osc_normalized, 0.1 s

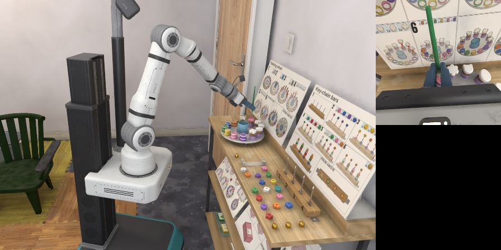R 546 394 139, 78 25 -57, 30 -95 0, 8. Base. Camera 473 -1038 655, -16 90 -41, 98 18 2

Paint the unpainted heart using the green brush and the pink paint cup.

[-0.018, -0.006, 0.000, 0.000, 0.000, 0.000, 1.00, 0.000, 0.000, 0.000]
